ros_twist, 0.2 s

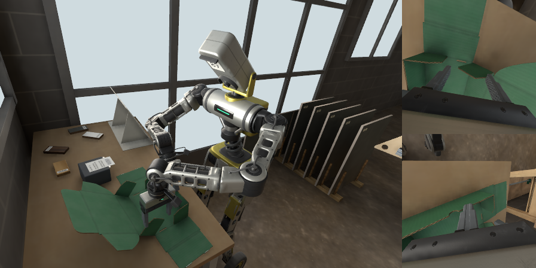R 385 37 90, 2 49 -87, 1 87 49, 0. L 524 122 92, 2 0 -100, 100 -2 2, 81. Base. Camera 795 591 736, -60 -64 -48, -75 65 8

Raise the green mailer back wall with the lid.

right_twist: {linear: {x: 0.000, y: 0.000, z: 0.000}, angular: {x: 0.00, y: 0.00, z: 0.00}}
right_gripper: {position: 0.000}
left_twist: {linear: {x: -0.078, y: 0.003, z: 0.015}, angular: {x: 0.00, y: 0.02, z: 0.00}}
left_gripper: {position: 0.080}
cmd_vel: {linear: {x: 0.000, y: 0.000}, angular: {z: 0.00}}
